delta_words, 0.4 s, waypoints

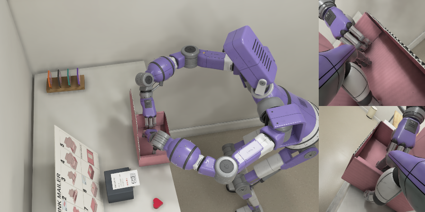R -26 1541 1206, 1 100 -3, 17 -3 -98, 22, tips 15 31 123, 21 67 124, 4 68 124, -12 67 121. L -28 1545 1063, -22 98 -1, 17 3 -98, 96, tips 15 13 122, 21 -103 125, 4 -106 125, -13 -107 122. Base. Camera 1559, 1 76 65, 100 -1 0

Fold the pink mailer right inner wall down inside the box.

R left 2 down 1 away 2 tipaway 0 close 22t504530488i499485495m500492497r501494499 L right 1 down 12 near 1 tipright 1 close 8t505494502i501512502m500500500r500500500 B500500500
